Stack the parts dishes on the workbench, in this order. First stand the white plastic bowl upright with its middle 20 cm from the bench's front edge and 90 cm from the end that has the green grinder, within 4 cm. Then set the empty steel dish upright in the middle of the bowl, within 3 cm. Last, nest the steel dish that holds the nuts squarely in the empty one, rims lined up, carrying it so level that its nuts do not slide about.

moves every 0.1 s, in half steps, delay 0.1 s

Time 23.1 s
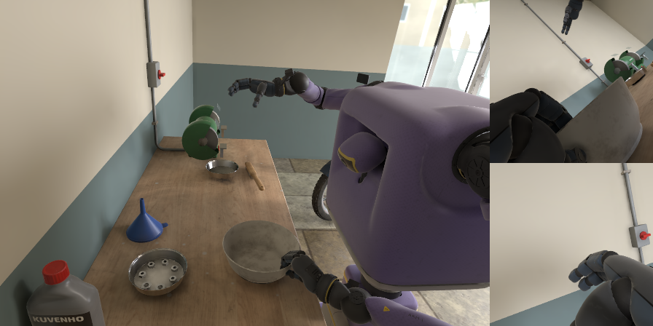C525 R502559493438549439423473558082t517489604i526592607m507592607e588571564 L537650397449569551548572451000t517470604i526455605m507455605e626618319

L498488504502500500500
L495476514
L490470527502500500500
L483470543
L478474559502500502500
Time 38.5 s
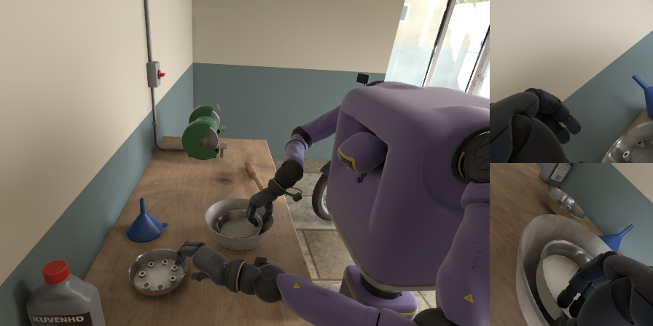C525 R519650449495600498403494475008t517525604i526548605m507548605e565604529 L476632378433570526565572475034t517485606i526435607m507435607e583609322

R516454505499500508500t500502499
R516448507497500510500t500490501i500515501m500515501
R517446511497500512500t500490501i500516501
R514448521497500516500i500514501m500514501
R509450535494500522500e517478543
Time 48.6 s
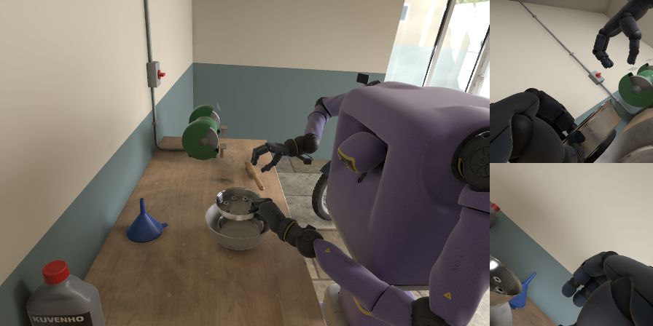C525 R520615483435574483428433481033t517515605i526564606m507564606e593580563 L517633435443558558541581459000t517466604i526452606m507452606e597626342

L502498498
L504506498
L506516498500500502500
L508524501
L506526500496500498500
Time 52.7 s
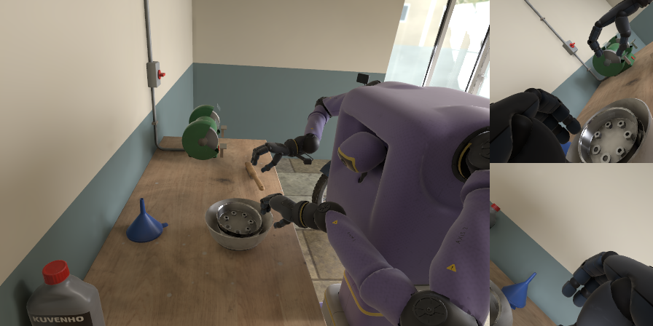C525 R520615483435574483428433481033t517515605i526564606m507564606e593580563 L527624419463585538560553440034t517485605i526436606m507436606e574594315

L525470460517500517500e561502460
L516482475e536498477
L507492490504500504500e515500491
hold
L502500500500500500500
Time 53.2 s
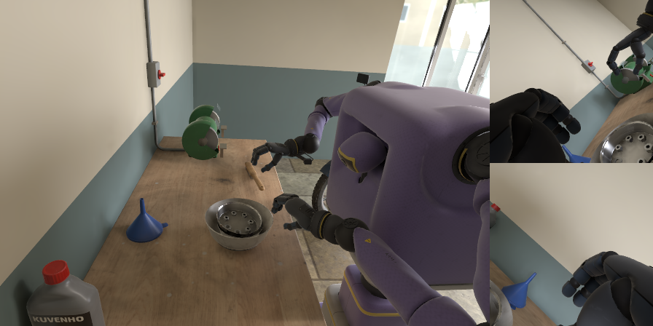C525 R520615483435574483428433481033t517515605i526564606m507564606e593581563 L532617410453574548552567447034t517485605i526436606m507436606e588595306

hold
Rt500502500i500498500m500498500
R498498498500494500500t500505500i500495500m500495500
R492500497502486500500
R484502495504478498500t500504500i500496500m500496500
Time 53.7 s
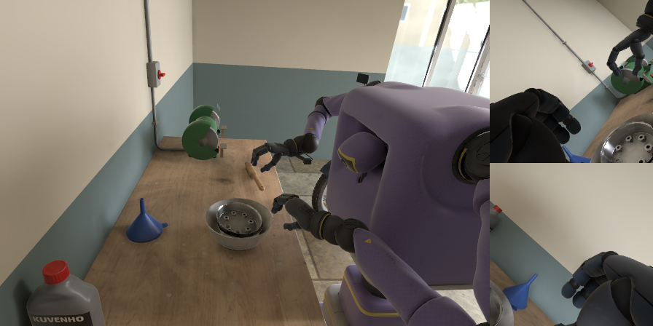C525 R519615482436574481429433478028t517518605i526562606m507562606e593580563 L532618410453574548552567447034t517485605i526436606m507436606e588595306

R479502492504472498500t500503500i500496500m500496500
R475504492504468498500t500503500
R475504492504466496500t500499500i500499500m500501500
R475502492504466496500t500509498i500494498m500497499
R475502492504464496500t500501500i500499500m500499500
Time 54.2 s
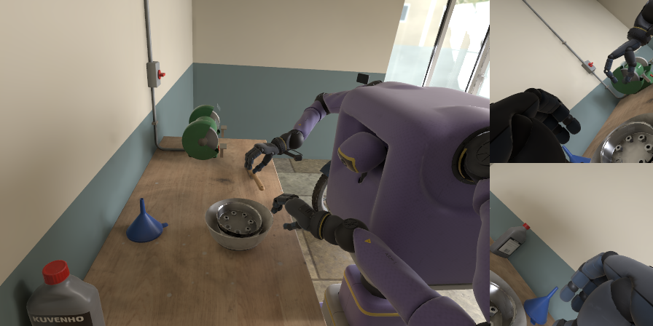C525 R513617480445577468436436457020t517521605i526558606m507558606e592577564 L532618410453574548552567447034t517485605i526436606m507436606e588595306

R475504490504464496500t501511498i500492498m500496499
R475504490504466498500t500497501i500502501m500502501
R475504490504466498500t499498501i500502501m500502501
R475504490504466496500
R475504490504466496500e457506479
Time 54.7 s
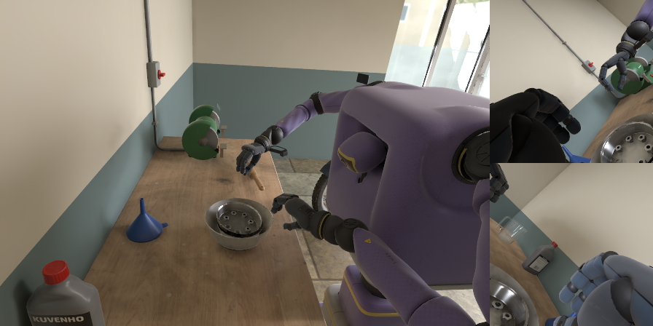C525 R505619478460580456452440436016t517525605i526556606m507556606e585576562 L532618410453574548552567447034t517485605i526436606m507436606e588595306

R475504490504464496500t500499500
R475506492504466496500
R473502490504466498500
R475504490504466498500
R475504490506466498500
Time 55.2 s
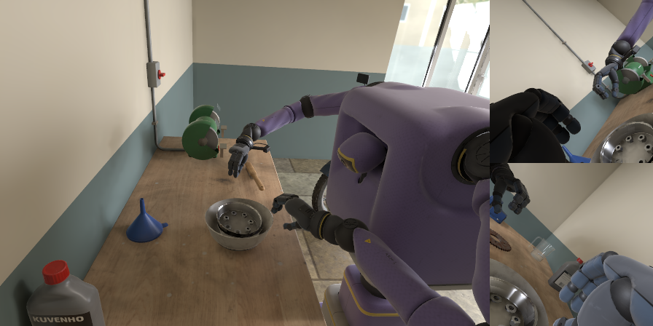C525 R498621475478583448474444421017t517524605i526557607m507557607e573578555 L532618410453574548552567447034t517485605i526436606m507436606e588595306

R473504490506466496500
R473504488504466496500
R475504488504466498500
R477504488506466498500
R479502490504472498500
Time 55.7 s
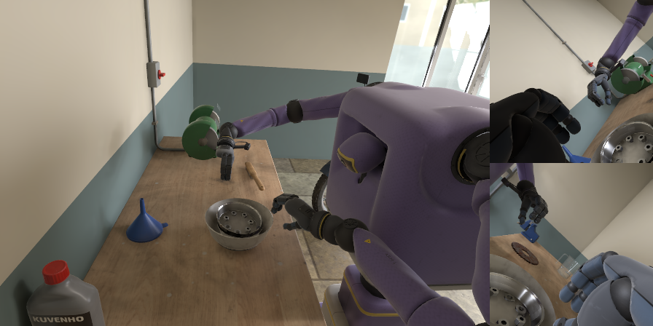C525 R491623473497585448499448415018t517523605i526557607m507557607e557580540 L532618410453574548552567447034t517485605i526436606m507436606e588595305

R484500493504478498500
R492500495504486498500
R498498498
hold
hold
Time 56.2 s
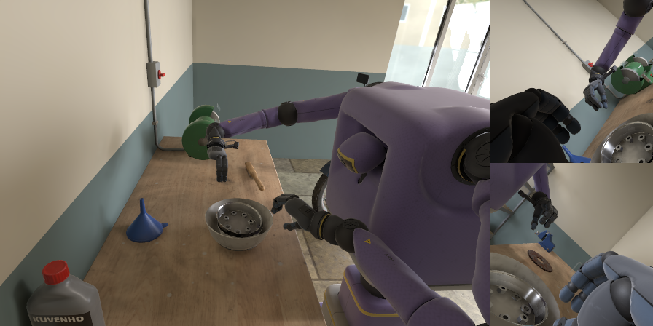C525 R488623472506587450510450414018t517523605i526557607m507557607e548579527 L532618410453574548552567447034t517485605i526436606m507436606e588595305

R512506497506498504500
R523516490514494507500
R533526486521492512500
R537530483525490514500
R539534483525490514500
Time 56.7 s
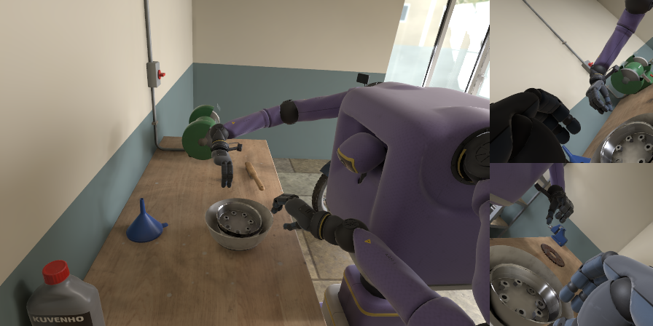C525 R492628470502592461517462409018t517523605i526557607m507557607e550579531 L532618410453574548552567447034t517485605i526436606m507436606e588595305

R540534481525490514500
R533534484521492512500
R525532488516494507500
R515528493510498505500
R508524495
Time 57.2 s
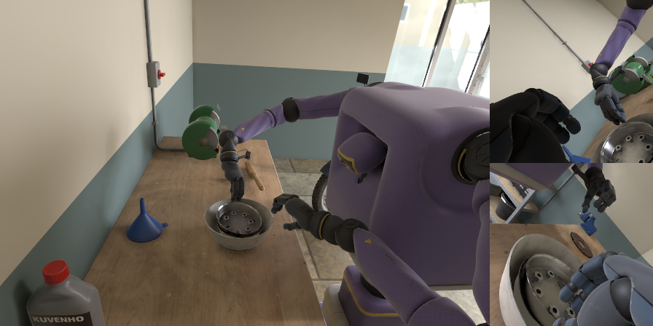C525 R500638466495598479527481405018t517523605i526557607m507557607e551577534 L532618410453574548552567447034t517485605i526436606m507436606e588595305

R504524496
R504524496
R502518496
R502512498
R502510502
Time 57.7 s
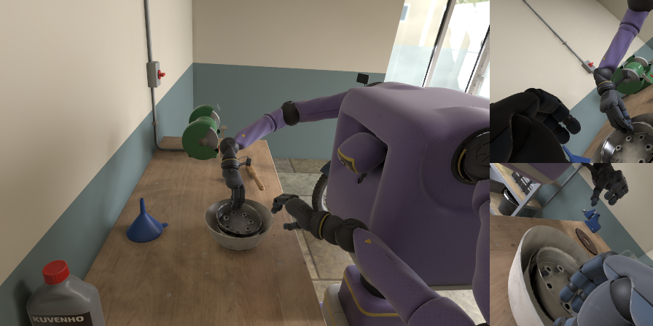C525 R500644465494598480527482405017t517524605i526557607m507557607e551580532 L532618410453574548552567447034t517485605i526436606m507436606e588595305

Rt500498501
R502504504
Rt500502501i500495500m500495500
Rt500503501
Rt500504500i500495500m500495500
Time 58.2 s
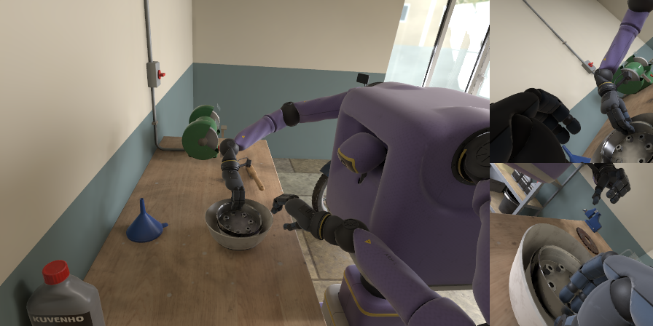C525 R500645465494598480527483405012t517527606i526555607m507555607e551581531 L532618410453574548552567447034t517485605i526436606m507436606e588595305

Rt500505500i500495500m500495500
Rt500505500i500495500m500495500
Rt500505500i500495500m500495500
Rt500502500i500495500m500495500
Rt501512495i500493496m500496498
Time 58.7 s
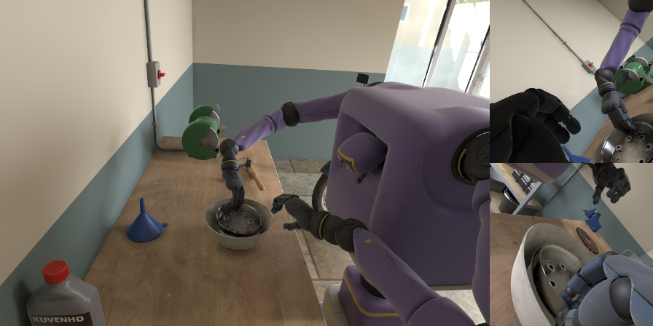C525 R500645465494598480527482405001t517532606i526548607m507548607e551581531 L532618410453574548552567447034t517485605i526436606m507436606e588595305

Rt503524488i500486491m500493495
Rt504532482i500481487m500490494
Rt504530483
Rt504529484i500480488m500489495
R504496496500500498500
R504496494502500496500
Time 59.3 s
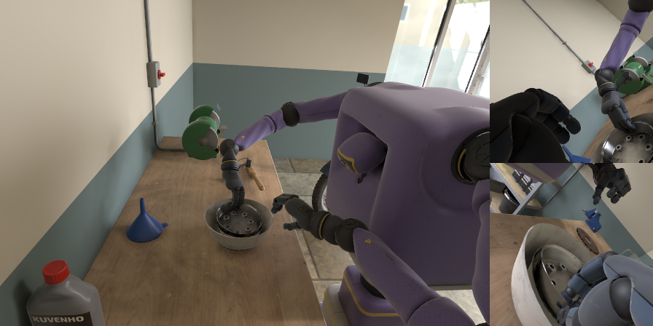C525 R500645465494598480527482405000t517535605i526547606m507547606e551581531 L532618410453574548552567447034t517485605i526436606m507436606e588595305

R505498492503500492500
R507500492503500492500
R506502494503500492500
R504504496503500492500
R504504496503500492500
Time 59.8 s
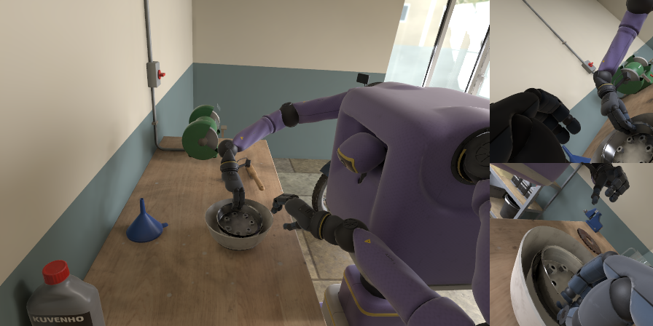C525 R501646464500598482526483405000t517534605i526547606m507547606e550581529 L532618410453574548552567447034t517485605i526436606m507436606e588595305

R504504496
R502502498
hold
hold
R504498498500498498500
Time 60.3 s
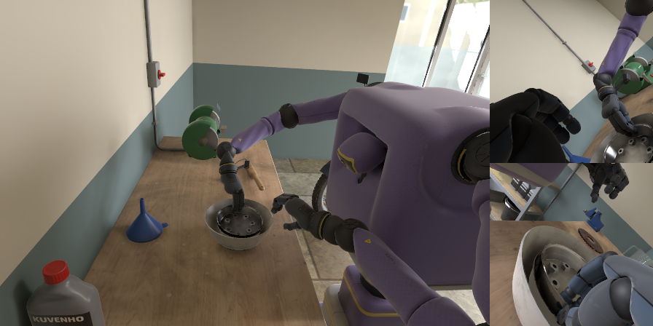C525 R501647464504598483525483405000t517534605i526547606m507547606e549582527 L532618410453574548552567447034t517485605i526436606m507436606e588595305

R506498498502496498500
R508498499502496500500
R508498499500496500500t502523489i500485492m500492496
Rt500508497i500495498m500497499
Rt500499500i500501500m500501500
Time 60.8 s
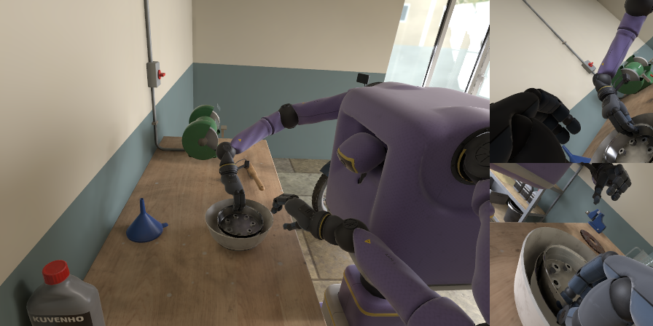C525 R502647464505598483527483405000t517534605i526547606m507547606e549582527 L532618410453574548552567447034t517485605i526436606m507436606e588595305

Rt500497500i500503500m500503500
Rt500496500i500505500m500505500
hold
hold
hold
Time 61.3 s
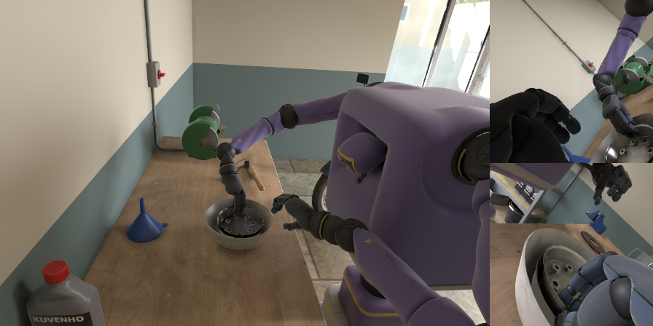C525 R503647464505598483528482406006t517529606i526551606m507551606e548582526 L532618410453574548552567447034t517485605i526436606m507436606e588595305

Rt500497500i500503500m500503500
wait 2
Rt499498500
Ri500501500m500501500
hold
R502496500
R502486504498500500500
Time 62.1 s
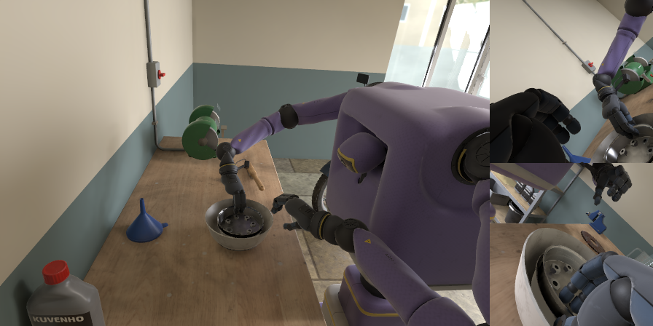C525 R502647464505598483528483406014t517525606i526555606m507555606e548582526 L532618410453574548552567447034t517485605i526436606m507436606e588595305

R499472508494502498500
R499460512492502497500
R499452514490504497500t500494500i500506500m500506500
R499448520486508497500t500490500i500509500m500509500
R500448524482510497500
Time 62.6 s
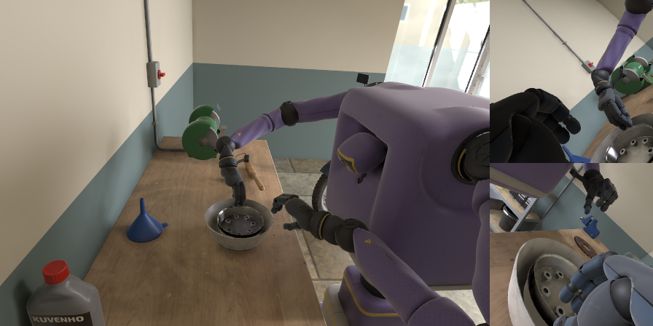C525 R502640466507597478526477406017t516524606i526557606m507557606e550580530 L532618410453574548552567447034t517485605i526436606m507436606e588595305

R502450530480516499500i500505500m500505500
R501452536478522498500
R501454540476524498500
R503454540476526498500
R503454540476526498500
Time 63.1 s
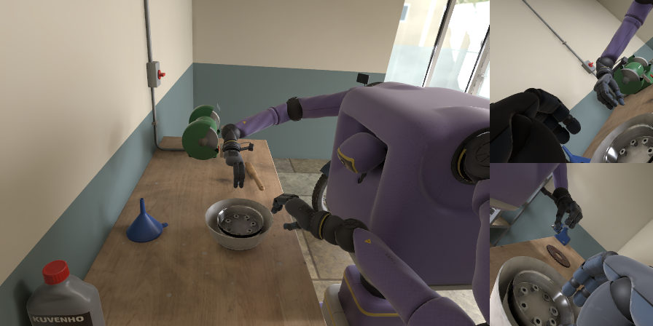C525 R501627474503591459510459409034t516515606i526565606m507565606e558578542 L532618410453574548552567447034t517485605i526436606m507436606e588595305

R503456538476526498500
R504464530480522499500
R504472522484516497500
R501482512
R502492504498502500500
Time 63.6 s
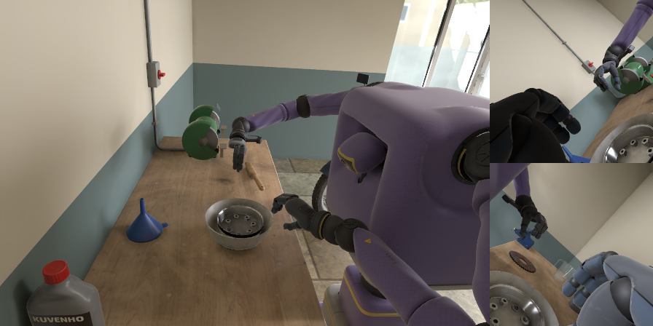C525 R502617482494582443491443419034t516515606i526565606m507565606e569577552 L532618410453574548552567447034t517485605i526436606m507436606e588595305

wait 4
R502498498
hold
R504498498
hold
hold
